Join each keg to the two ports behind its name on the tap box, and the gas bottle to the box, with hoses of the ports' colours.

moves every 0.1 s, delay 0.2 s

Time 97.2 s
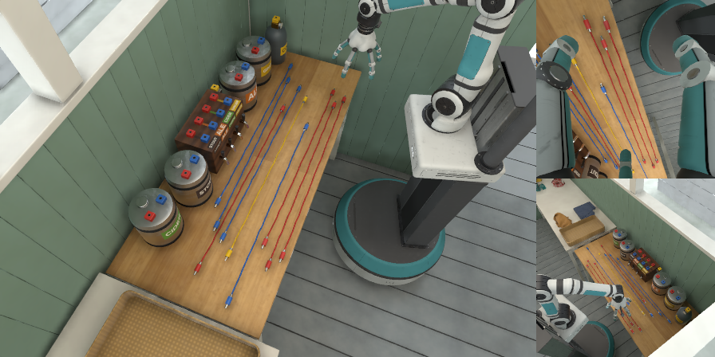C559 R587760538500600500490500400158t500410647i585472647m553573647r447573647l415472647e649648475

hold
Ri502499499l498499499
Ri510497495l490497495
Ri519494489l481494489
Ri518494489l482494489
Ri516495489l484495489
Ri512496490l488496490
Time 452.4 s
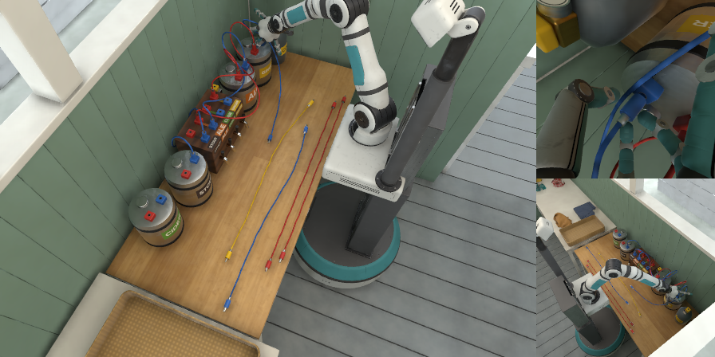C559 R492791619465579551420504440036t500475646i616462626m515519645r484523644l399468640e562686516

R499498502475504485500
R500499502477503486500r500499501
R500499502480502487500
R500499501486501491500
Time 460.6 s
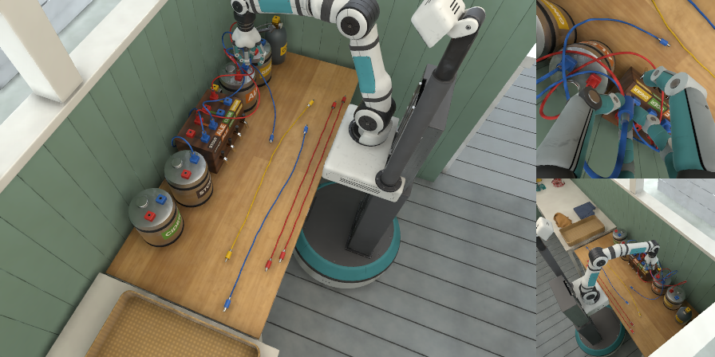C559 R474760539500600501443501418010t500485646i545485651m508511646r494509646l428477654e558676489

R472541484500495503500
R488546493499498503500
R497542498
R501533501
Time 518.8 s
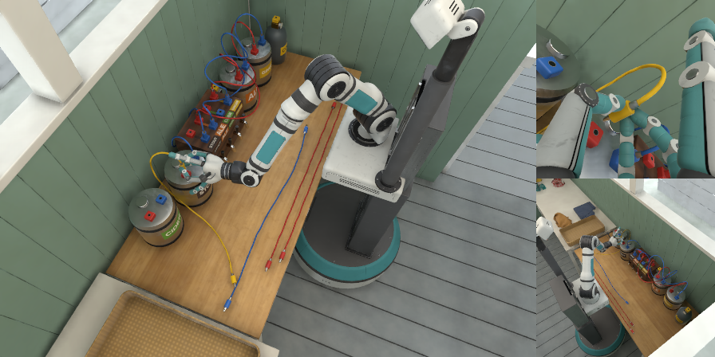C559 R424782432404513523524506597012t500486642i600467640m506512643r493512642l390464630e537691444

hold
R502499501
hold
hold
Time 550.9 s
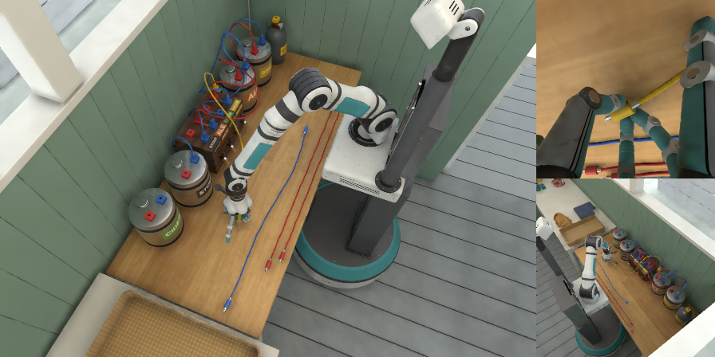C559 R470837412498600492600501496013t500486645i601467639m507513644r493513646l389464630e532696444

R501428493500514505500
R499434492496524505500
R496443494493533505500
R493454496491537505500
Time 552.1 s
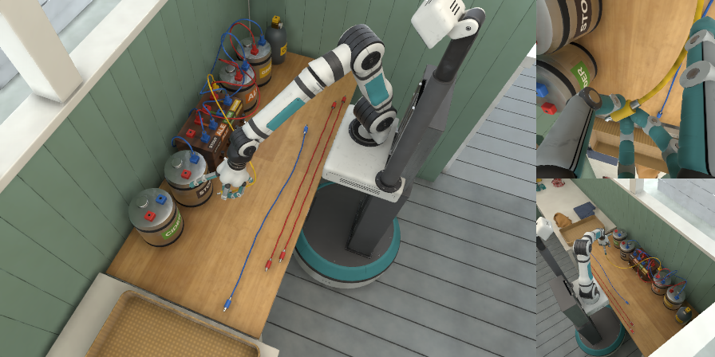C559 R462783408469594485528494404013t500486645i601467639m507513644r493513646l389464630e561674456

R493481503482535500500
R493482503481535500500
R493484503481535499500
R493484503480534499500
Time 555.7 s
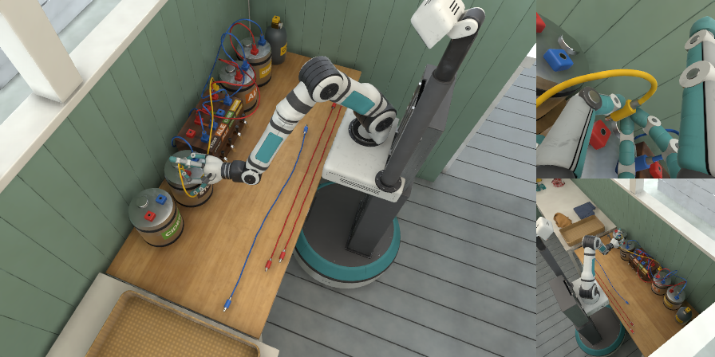C559 R423784433402512515515503599013t500486645i601467639m507513644r493513646l389466630e536691446

R505506514499496501500
R504507512500496501500
R502505505
R501505501
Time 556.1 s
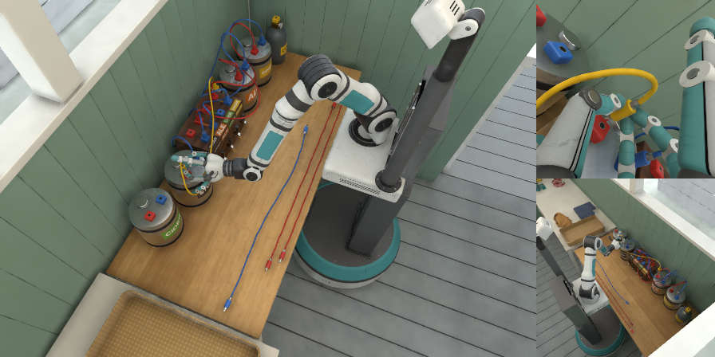C559 R424786436401512511511504599013t500486645i601467639m507513644r493513646l389465630e536691448

R501505500
R502505500499501500500
R502504500
R502503500
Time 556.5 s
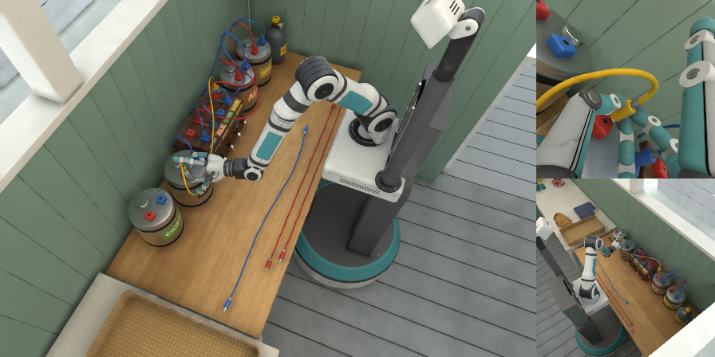C559 R424789436401511510510503599013t500486645i601467639m507513644r493513646l389465630e534693448

R501502500
R501501500
hold
hold
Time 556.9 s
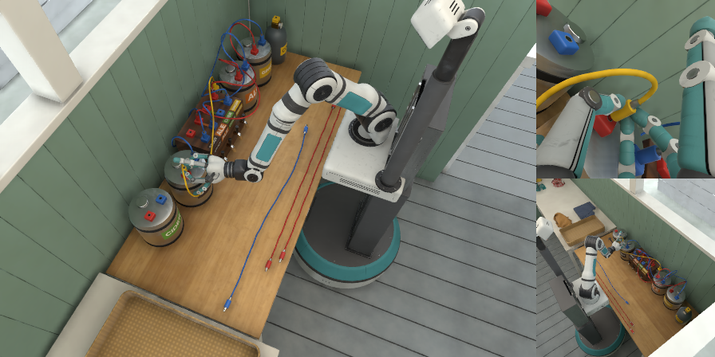C559 R424791436401512510511504599013t500486645i601467639m507513644r493513646l389465630e533694448

hold
R501501500500500501500
R501503500501500501500
R502505500501500501500
R502504500501500501500
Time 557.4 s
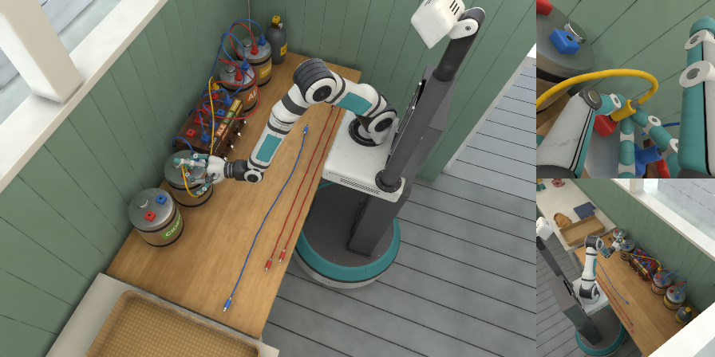C559 R424791436401511510511503599013t500486645i601467639m507513644r493513646l389465630e532695447

hold
hold
R501499500
hold
Rt500517487m494489491r507487490
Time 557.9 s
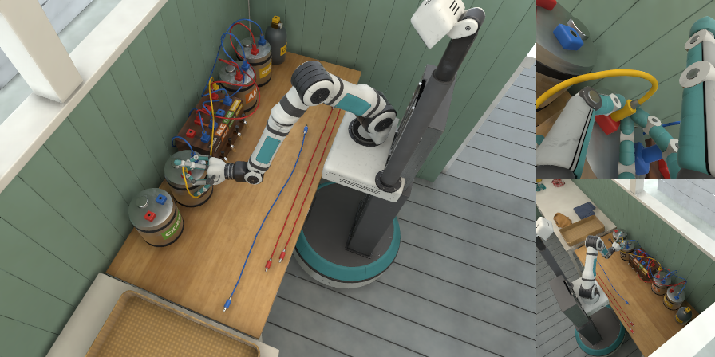C559 R425793436401510510511502599013t500486645i601467639m507513644r493513646l389465630e531696447

Rt500486500m506508500r494508500
Rt500487497
Rt500487496m505508499r494507499
Rt500491500m505508499r493508500
Rt500501502m504506499r493508499
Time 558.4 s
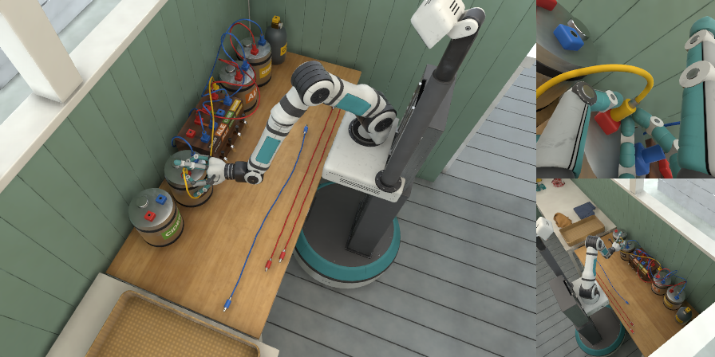C559 R424793436401510510510502599028t500476643i601467639m511518644r490518645l389465630e531696447

Rt500505504m503504501r492509501
Rt500507502r491509502
Rm500500501r491508504
Rr494503504
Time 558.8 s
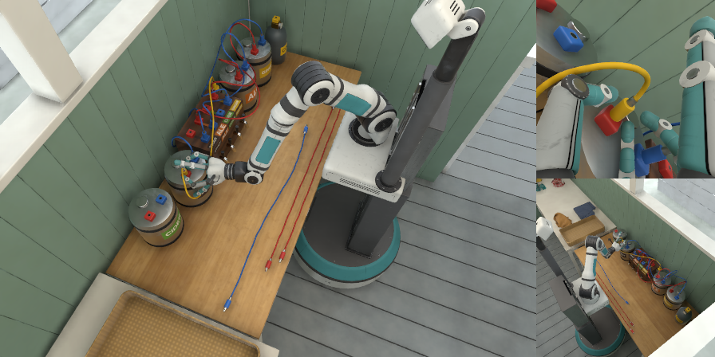C559 R424793436401510510510502599039t500475645i601467639m515524643r486525644l389465630e531696447

Rr497497503
Rr501492502
Rr504488499
Rr507485496
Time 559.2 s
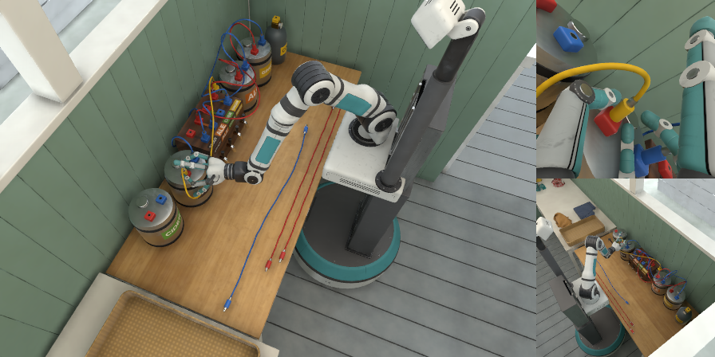C559 R424793436401511510511501599039t500478645i601467639m515524644r483527648l389465630e531696447

Rr508487493
R501498500r505493495
R501495501t500501500r501499497
R500492503500500500500r495507499
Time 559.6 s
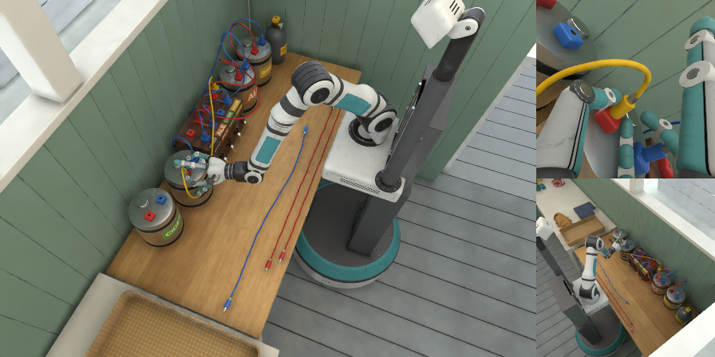C559 R425793436401511511511502599033t500477645i601467639m515524644r489519646l389464630e531696447

R500492503499497494500r495508501
R500493503499493487500r497505501
R500495503499488481500r499502502
R500496503500484479500r500502502
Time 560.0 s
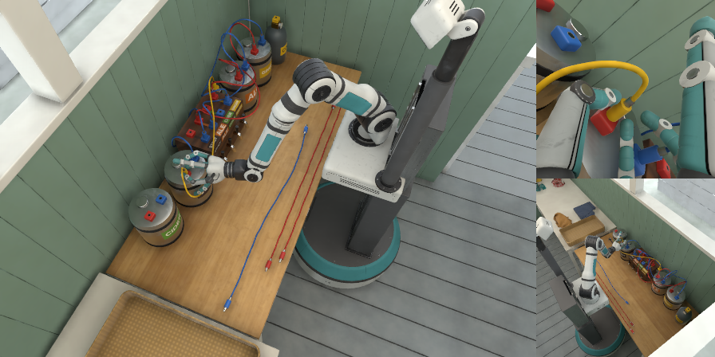C559 R424791436401514509509502600034t500478645i601467639m515524644r487521644l388464629e533694449

R500496504502483477500t500501499r501504503
R499497503503485476500r501505503
R499497502504491475500t500502499r500501501
R499497501505497473500t500501499r500498499
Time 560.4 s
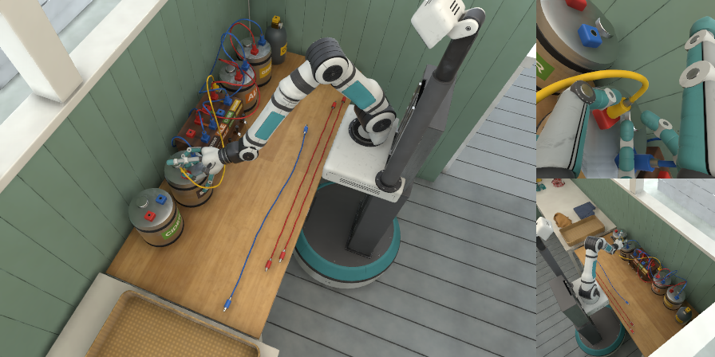C559 R424791437410542489489502599035t500478645i601467639m515524644r486523646l388464629e541684458

R498496501506500472500r500497497
R498497500506500471500t500499500r500497497
R498499500506500470500t500499501r500499499
R498500499506500470500r500501500
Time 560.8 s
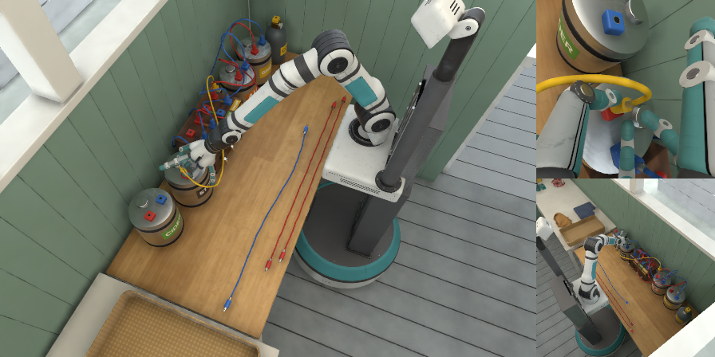C559 R423791437437577488482501598034t500479644i601467639m515524644r486522645l388464629e543683461

R498501500506500471500t500499501
R499501499505500473500r500501501
R500501500504500478500
R501500500502500488500
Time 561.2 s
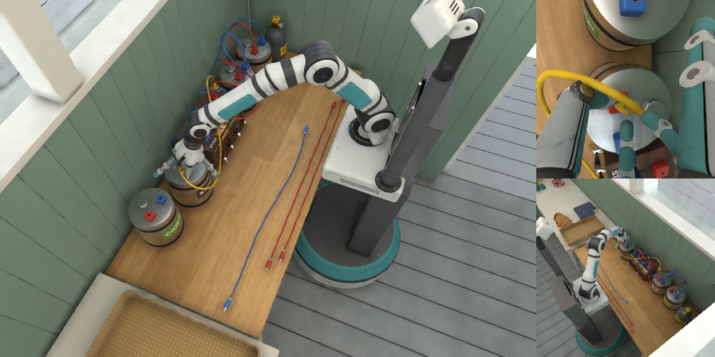C559 R423792437470595494483500598035t500478645i601467639m515524644r486522645l388464629e533690459

R502499500501500496500t500498501m500499502r499500501
Rt500497501m500498502r499499501
Rt500497501m500498502
hold
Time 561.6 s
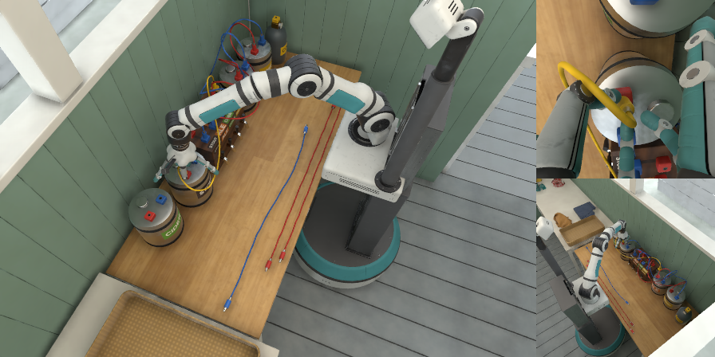C559 R423792437490599498483500598036t500477646i601467639m515524645r486523646l388464629e525699457

hold
hold
Rt500499500
hold
hold
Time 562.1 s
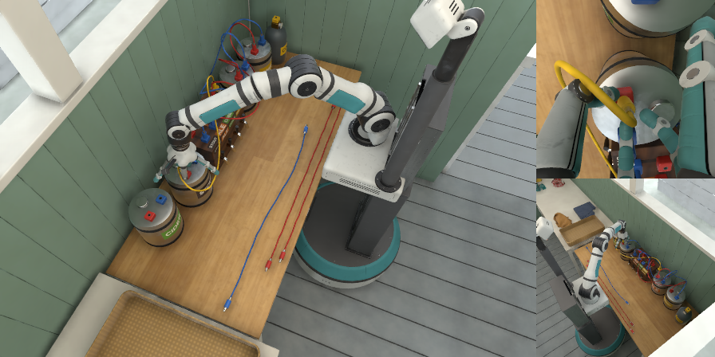C559 R423792437490599498483500598036t500475646i601467639m515522646r485522647l388464629e525699457

hold
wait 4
R500499497t500501500i512497490m500499500r501498500l499499500
R500499495t500504500m498496500r503495500
R500499496i510497491
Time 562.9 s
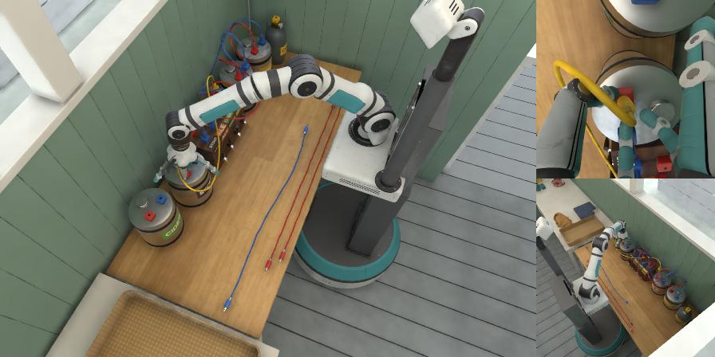C559 R423792437490599498483500598037t500474646i601467639m515522646r485522647l388464629e525699457

R501498499t500504501r503495500
Rt500504500m498497500r503495499
Rt500504500m498497500r503495500
Rt500505500m498497500r503496500
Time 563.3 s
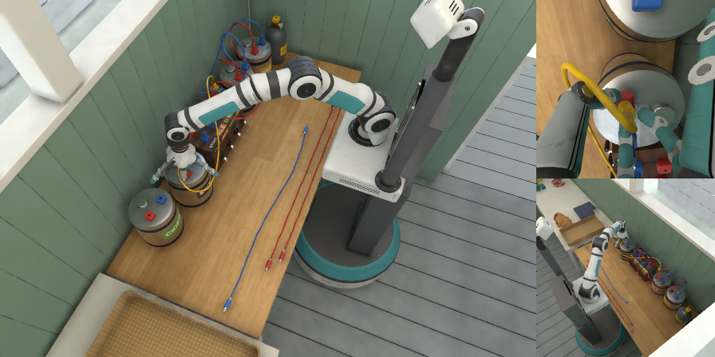C559 R423792435490599498483500598027t500478647i610464632m513519646r488517647l387463629e525700457

Rt500505500m497496500r503496500
R502499501t500505500r500500499
R504499502t500505500m497496500
R504499502m497496500
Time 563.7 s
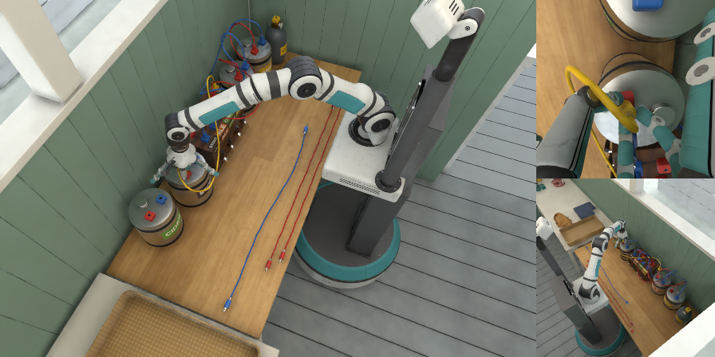C559 R423792435490599498483500598019t500483647i609465632m511516646r490513647l387463629e525700457

R504498502t500502498i503499497m499498499r502497499
R504499502t500506496i501500499m497495497r505494498l503501502
Ri498501502l506502505
Ri496501503m496495497l506502505
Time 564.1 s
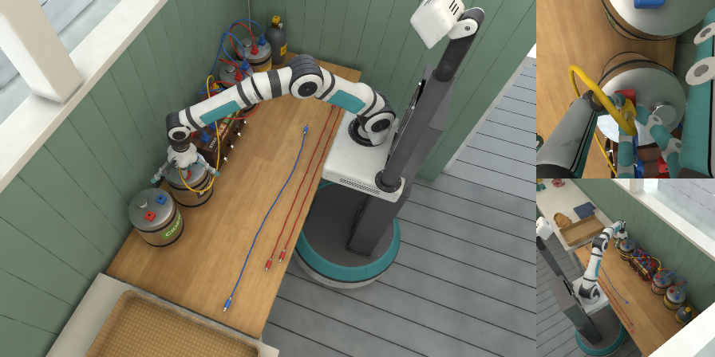C559 R424792436490599498482500598016t500485647i609465633m510514647r491513646l387463629e526699457

Rt500505498i497501503m497497498r502497499l506502505
Rl506502505
Rt500507497i498500501m496495497r503495498l506502504
Rt500516491i499500501m491489493r508489493
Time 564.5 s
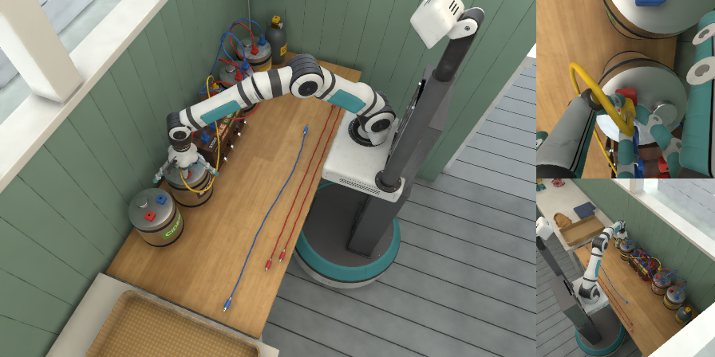C559 R424792436490599498483500598014t500485647i605466636m510513647r492511646l394466635e526699457

Rt500524483i498501502m486482486r513482486l504501503
Rt500527480i495502503m484479483r515480483l506502504
Ri497501502l507502504
Ri497501502l505502503
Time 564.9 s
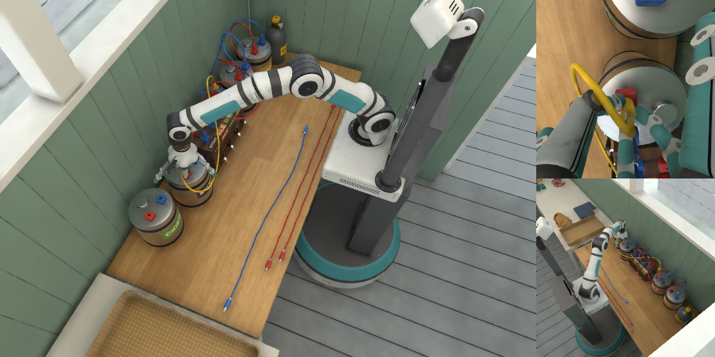C559 R424792436490599498483500598012t500487646i604466637m510513647r493511646l400467639e526699457

Ri495502503l505502502
Rl505502502
hold
Ri496501502l503501501
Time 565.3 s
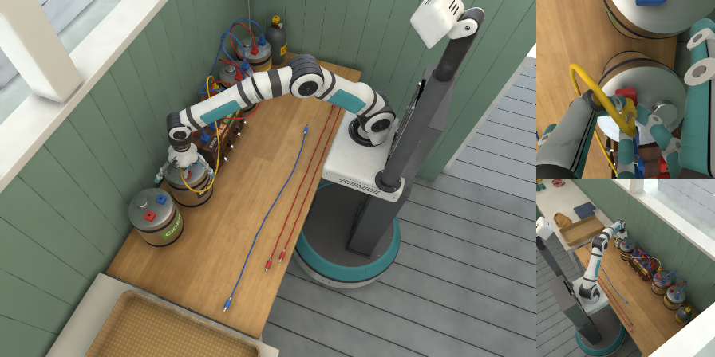C559 R424792436490599498483500598011t500488646i598468641m510513647r493510646l407470643e526699457

Ri496501502
hold
Ri496501502l500500501
hold
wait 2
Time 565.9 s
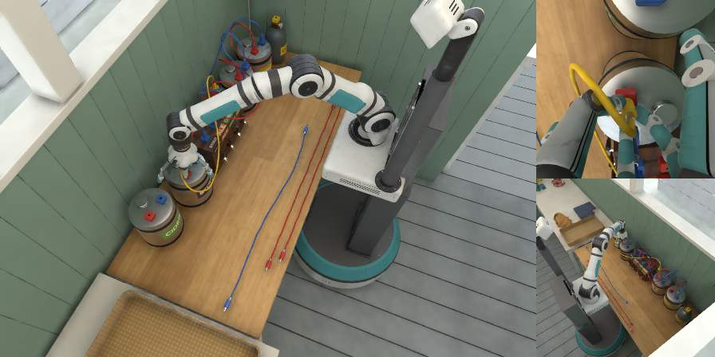C559 R424792436490599498483500598011t500488646i591470644m510513647r493510646l410471645e526699457

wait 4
Ri496501501l504501500
Ri481506507l519506506
Ri478507507l522507507
Ri477507506l523507505
Ri478507504l523507503
Ri482506501l519506501
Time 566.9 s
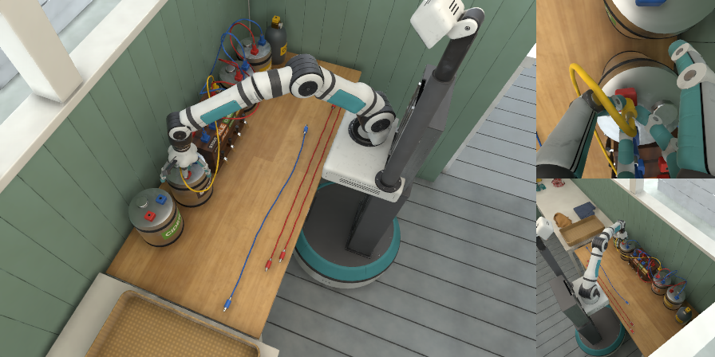C559 R424792436490599498483500598011t500488646i577475650m510513647r493510646l424475650e526699457

Ri486505500l516505500
Ri491503499l512504498
hold
hold
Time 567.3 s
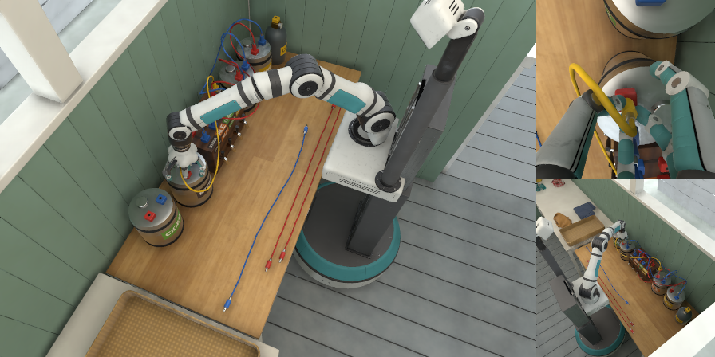C559 R424792436490599498483500598011t500488646i552483653m510513647r493511646l450483652e526699457

R501489500
R501476500
R502458501
R504444502
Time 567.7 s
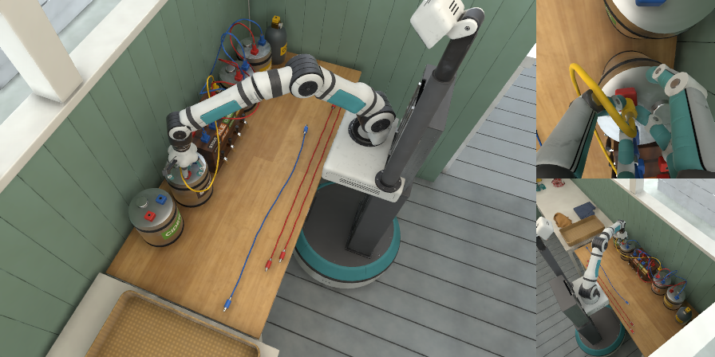C559 R424791436490599498483500598011t500488646i550484652m510513647r493511646l455485651e526698457

R513435508499501501500
R524435516499502503500
R535437524499503505500
R541441529499504505500
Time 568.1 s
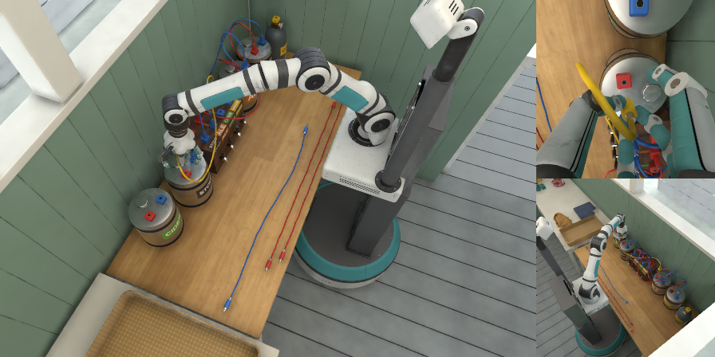C559 R426770437489599498483500599011t500488646i549484652m510513647r493511646l456485650e532692458

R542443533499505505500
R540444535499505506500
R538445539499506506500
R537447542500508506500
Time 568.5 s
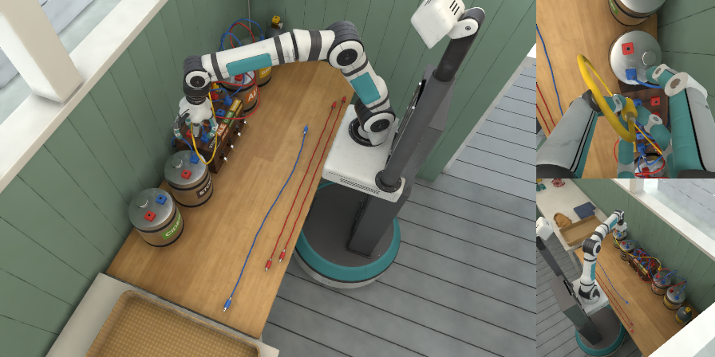C559 R443742450480598497489501599011t500488646i549484652m510513647r493511646l456485650e560673467

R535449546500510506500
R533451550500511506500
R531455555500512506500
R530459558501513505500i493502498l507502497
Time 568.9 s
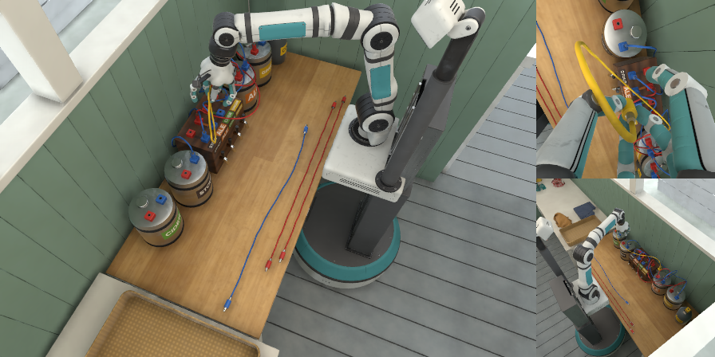C559 R458720468470595499501501600010t500488645i549484652m510514647r494509645l456485650e581667471

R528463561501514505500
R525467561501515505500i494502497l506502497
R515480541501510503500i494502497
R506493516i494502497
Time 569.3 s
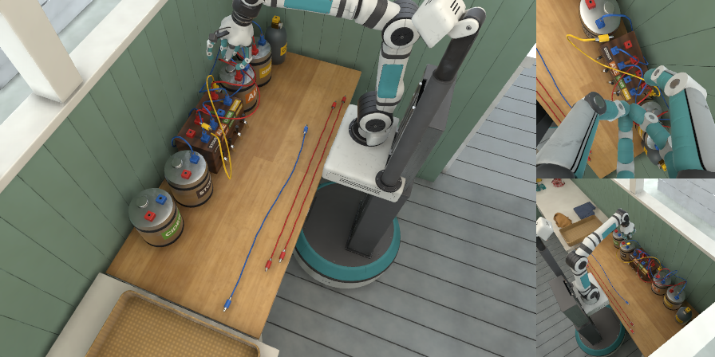C559 R470703493463593506520502598000t500495642i544486651m508504643r497504642l461487648e592667471

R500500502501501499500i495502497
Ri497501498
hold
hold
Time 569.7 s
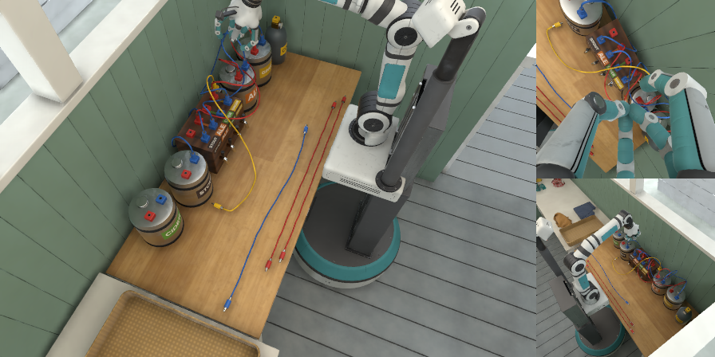C559 R473700500462592509527501596000t500495642i537488647m508504643r497504642l463488647e593667471

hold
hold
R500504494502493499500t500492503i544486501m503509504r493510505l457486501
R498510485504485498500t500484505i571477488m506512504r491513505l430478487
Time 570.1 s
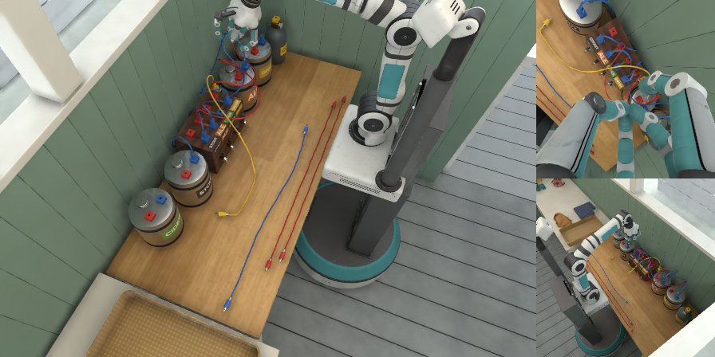C559 R473700500462592509527501596000t500495642i537488646m508504643r497504642l463488647e592667471

R495518474506476497500t500482505m507513504r490515505
R492525465508468495500t500487503i536488484m505509502l464489484
R490528461510464495500i513496490l487496491
R491528460510463496500m500502500r499502500l491497492
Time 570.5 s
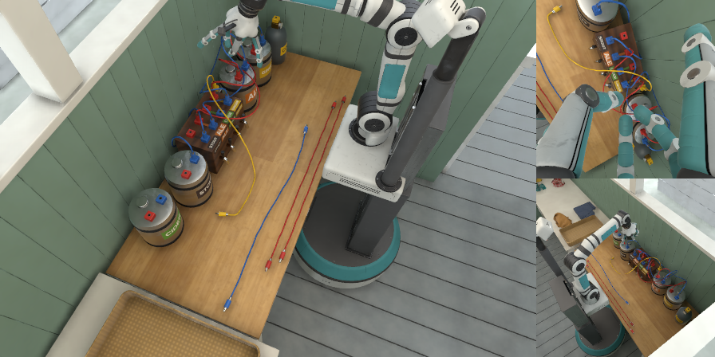C559 R470707489464593506494492599027t500478647i604466637m514516647r488518647l397467637e592667471

R492528460509462496500
R492528460509462496500t500501500i504499497r500499500
R491528460508462497500
R492529460508462497500
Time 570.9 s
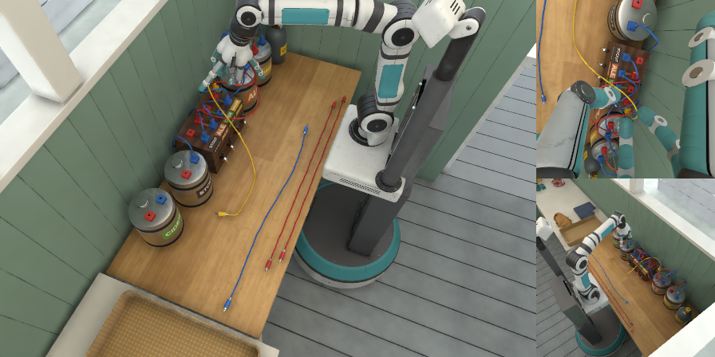C559 R466719472469595501442480579030t500476647i606466636m514518647r487519647l388464630e587667471

R492529460508462497500i504499497
R491529459508462498500i504499496
R491529459508462498500i504498496
R491530460508462498500
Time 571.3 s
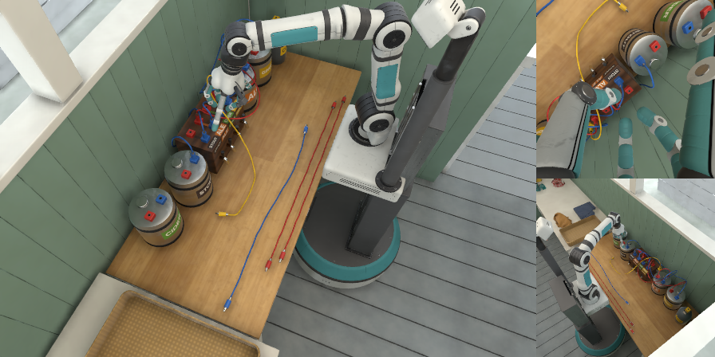C559 R462732454474597497409476533029t500477647i610465632m514518647r487519647l388464629e579668469

R491531460507461497500i502499498
R491532460507461497500
R491533461507462498500
R491534461506462498500
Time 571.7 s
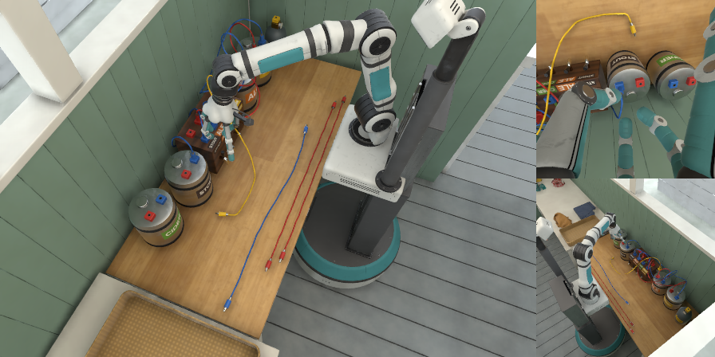C559 R457746436481598495405480475029t500477647i613463629m514518647r487519647l388464629e567671464

R492536462506461498500
R492539462505461498500
R493543464505461498500
R495548466505462498500
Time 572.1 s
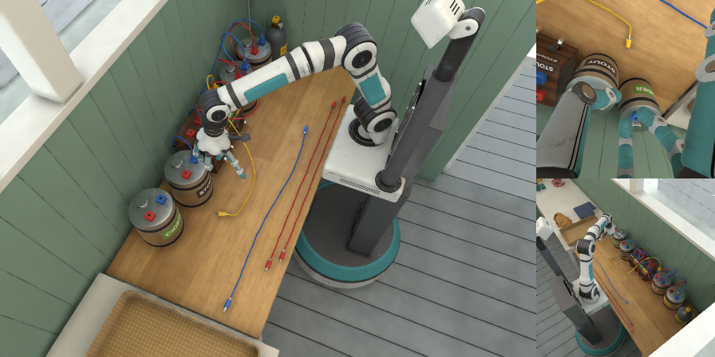C559 R453760422486599496428487431029t500477647i613463629m514518647r487519647l388464629e558675459

R497556472504462498500
R499563479504464499500
R501568493503470499500
R503569505502478499500
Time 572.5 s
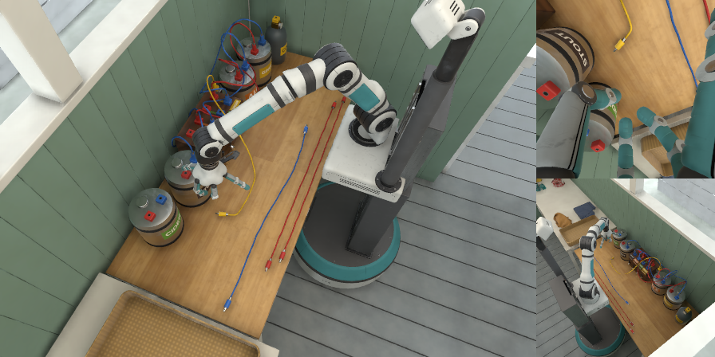C559 R451782408493600497476495403029t500477647i613463629m514518647r487519647l388464629e545684450

R503565516501487500500
R502558519500494500500
R502545513
R502533505
